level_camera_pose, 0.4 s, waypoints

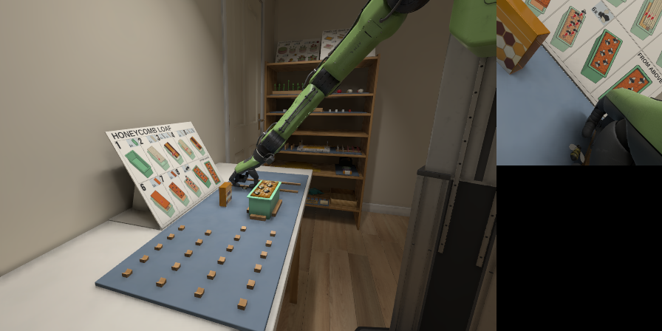R -16 317 882, 0 98 20, -99 -3 17, 21, tips 17 22 106, 17 72 107, 7 43 74, -10 40 66. Base. Camera 330, 0 25 97, 100 1 0
R496579471500598520401497517021t500500500i500500500m500500500r500500500 B500500500

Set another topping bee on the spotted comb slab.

R496581470500598520401497517021
